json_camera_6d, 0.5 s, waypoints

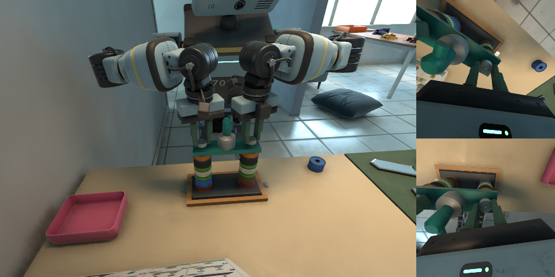R -18 4 553, 1 83 56, -94 20 -28, 27. L 121 -4 559, 3 83 55, 91 -25 32, 27. Base. Camera 511, -2 -83 -56
{"right": {"position": [-0.018, 0.004, 0.553], "rotation": [0.350, 0.519, -0.779, -0.937, 0.204, -0.285], "gripper": 0.027}, "left": {"position": [0.121, -0.004, 0.559], "rotation": [-0.408, -0.492, 0.769, 0.912, -0.251, 0.323], "gripper": 0.027}, "base": [0.000, 0.000, 0.000]}

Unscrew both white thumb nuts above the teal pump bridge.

{"right": {"position": [-0.018, 0.005, 0.554], "rotation": [0.996, 0.040, -0.084, -0.092, 0.558, -0.825], "gripper": 0.017}, "left": {"position": [0.123, -0.003, 0.558], "rotation": [-0.999, 0.010, 0.032, 0.022, -0.542, 0.840], "gripper": 0.018}, "base": [0.000, 0.000, 0.000]}
